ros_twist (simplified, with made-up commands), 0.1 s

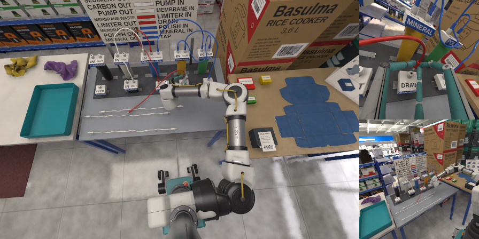R 794 -151 878, 81 -45 -36, -49 -87 -1, 4, tips 0 -15 198, 4 3 196, -4 3 197. Base. Camera 157 -14 1739, 35 -6 -93, -16 -99 0

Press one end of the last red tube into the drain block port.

twist: {linear: {x: -0.005, y: 0.000, z: -0.054}, angular: {x: -0.08, y: 0.01, z: 0.00}}
gripper: {position: 0.047}
thumb: {thumb_x: 0.000, thumb_y: 0.000, thumb_z: 0.000}
index: {index_x: 0.000, index_y: 0.000, index_z: 0.000}
middle: {middle_x: 0.000, middle_y: 0.000, middle_z: 0.000}
cmd_vel: {linear: {x: 0.000, y: 0.000}, angular: {z: 0.00}}
